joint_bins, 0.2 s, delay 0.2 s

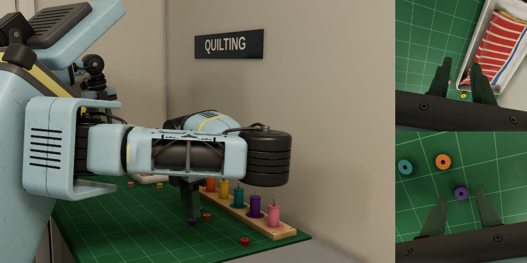R joints 117 76 -83 137 80 -92 98, 389 -330 40, 10 -8 -99, -60 -80 1, 39. L joints 141 21 -94 61 -79 89 -82, 672 149 196, 15 -9 -98, 83 -54 17, 28. Torso joints 281. Base. Camera -527 -767 418, 90 41 -17, 42 -91 0

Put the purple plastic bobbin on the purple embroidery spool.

125 128 127 128 125 130 128 91 128 128 128 128 128 128 128 64 128 128 128 128
